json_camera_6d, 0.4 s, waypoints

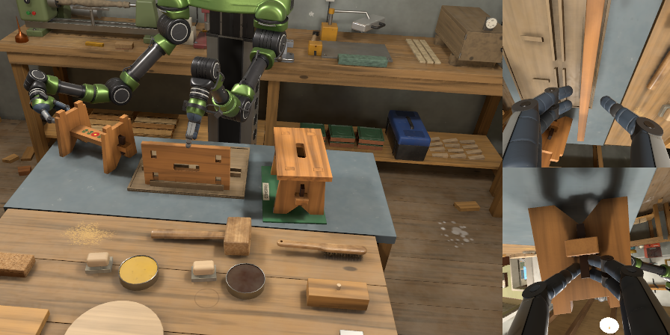R -712 -183 1781, 83 56 -8, 43 -53 73, 8, tips 0 -15 145, 12 10 146, -12 10 145. L -202 -95 1527, -24 79 56, -6 56 -82, 40, tips 0 29 145, 12 -28 146, -12 -28 146. Base. Camera 1882, 4 -82 -57
{"right": {"position": [-0.712, -0.183, 1.781], "rotation": [-0.369, 0.639, 0.675, 0.426, -0.530, 0.734], "gripper": 0.008, "thumb": [0.000, -0.015, 0.145], "index": [0.012, 0.010, 0.146], "middle": [-0.012, 0.010, 0.145]}, "left": {"position": [-0.202, -0.095, 1.527], "rotation": [0.969, 0.232, 0.085, -0.063, 0.563, -0.824], "gripper": 0.040, "thumb": [0.000, 0.029, 0.145], "index": [0.012, -0.028, 0.146], "middle": [-0.012, -0.028, 0.146]}, "base": [0.000, 0.000, 0.000]}

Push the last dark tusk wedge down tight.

{"right": {"position": [-0.719, -0.189, 1.782], "rotation": [-0.370, 0.636, 0.677, 0.427, -0.531, 0.732], "gripper": 0.031, "thumb": [0.000, -0.028, 0.145], "index": [0.012, 0.027, 0.146], "middle": [-0.012, 0.026, 0.146]}, "left": {"position": [-0.214, -0.056, 1.554], "rotation": [0.969, 0.233, 0.085, -0.063, 0.562, -0.825], "gripper": 0.028, "thumb": [0.000, 0.023, 0.145], "index": [0.012, -0.020, 0.146], "middle": [-0.012, -0.022, 0.146]}, "base": [0.000, 0.000, 0.000]}
